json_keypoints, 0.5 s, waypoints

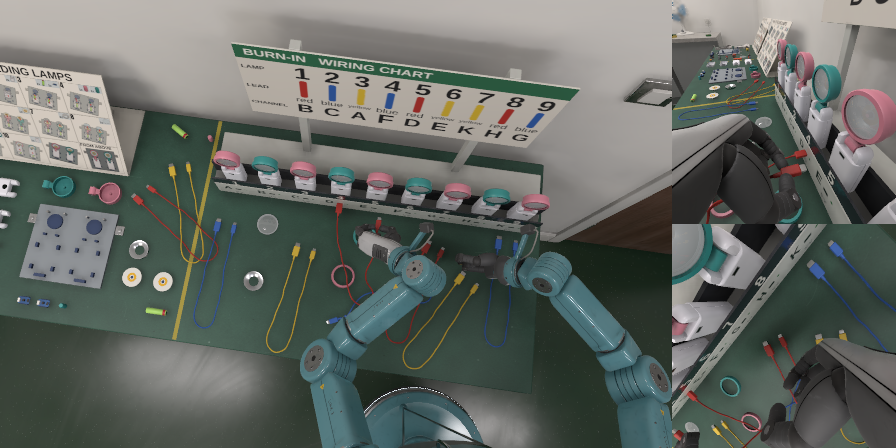R 548 92 152, 5 97 -24, 9 -24 -97, 11, tips 18 28 106, 17 66 108, 6 43 74. L 599 273 146, 62 -4 -78, 6 -99 10, 1, tips 17 -35 106, 19 -57 108, 7 -45 63. Base. Camera 291 333 1357, 24 3 -97, 15 -99 1
{"right": {"points": [542.4, -24.9, 180.4, 546.9, 95.3, 167.4, 549.7, 87.8, 136.9], "thumb": [17.7, 28.3, 106.3], "index": [17.2, 66.4, 108.1], "middle": [6.4, 43.1, 74.4]}, "left": {"points": [524.9, 278.5, 240.1, 599.9, 263.1, 147.1, 598.7, 283.4, 145.0], "thumb": [17.1, -35.3, 105.6], "index": [18.9, -56.8, 108.3], "middle": [6.7, -44.8, 62.9]}, "base": [0.0, 0.0, 0.000]}

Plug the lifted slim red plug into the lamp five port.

{"right": {"points": [542.5, -25.0, 180.2, 547.0, 95.3, 167.2, 549.7, 87.8, 136.7], "thumb": [17.7, 27.6, 106.9], "index": [17.0, 66.1, 108.0], "middle": [6.4, 43.2, 74.6]}, "left": {"points": [559.0, 276.8, 232.9, 627.9, 275.3, 134.1, 627.4, 295.3, 135.5], "thumb": [19.9, -54.2, 94.1], "index": [22.5, -37.8, 94.6]}}
